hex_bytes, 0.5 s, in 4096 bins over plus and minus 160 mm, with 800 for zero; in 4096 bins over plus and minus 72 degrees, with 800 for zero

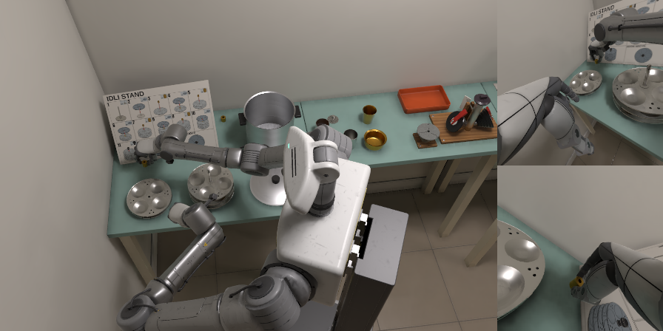R -495 1514 1125, -25 96 10, -97 -26 4, 8, tips 16 33 134, 17 68 135, 7 47 70, -11 45 62. L -274 1419 806, 12 97 22, 89 0 -46, 61, tips 10 2 134, 16 -104 136, 7 -47 80, -11 -43 71. Base. Camera 1564, -4 81 59, 100 5 0

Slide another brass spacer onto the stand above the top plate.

82979A7978037FC815FFF80080080080080080080180D7E47FF81C7F47FD7FC7FE800800800697800800800800800800800800800800800800800800800
